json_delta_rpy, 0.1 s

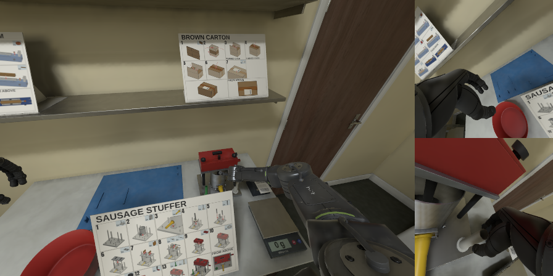R 560 -438 113, 1 -2 -100, 53 -85 2, 22, tips 12 15 105, 13 63 105, 5 36 62, -9 34 53, -18 33 49. L 492 269 552, -1 0 -100, -100 0 1, 36, tips 13 -15 104, 20 -64 106, 5 -64 105, -8 -34 55, -18 -33 50. Base. Head -25 35. Camera 134 -38 824, 74 -35 -57, -43 -90 0

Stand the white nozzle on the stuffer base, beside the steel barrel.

{}
